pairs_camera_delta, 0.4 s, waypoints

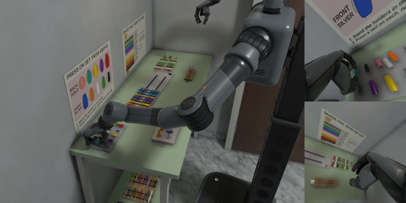R 296 -479 1553, 1 84 54, -75 -35 56, 22, tips 17 28 124, 25 66 125, 6 66 124, -13 40 66. L -245 187 1145, 1 84 54, 99 5 -10, 10, tips 17 -27 108, 25 -63 109, 6 -44 73, -13 -40 65. Base. Camera 790, 0 -84 -54

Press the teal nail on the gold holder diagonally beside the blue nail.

R: position x=+0 y=+0 z=+0 grip=+1 thumb thumb_x=+0 thumb_y=-1 thumb_z=+0 index index_x=+0 index_y=+0 index_z=+0 middle middle_x=+0 middle_y=+0 middle_z=+0 ring ring_x=+0 ring_y=+0 ring_z=+0 | L: position x=+0 y=-1 z=-1 rotation rx=-0.1 ry=-0.1 rz=+0.1 grip=-1 thumb thumb_x=+0 thumb_y=-1 thumb_z=+0 index index_x=+0 index_y=+1 index_z=+0 middle middle_x=+0 middle_y=+0 middle_z=-1 ring ring_x=+0 ring_y=+0 ring_z=-1 | base forward=+0 left=+0 turn_left=+0.0
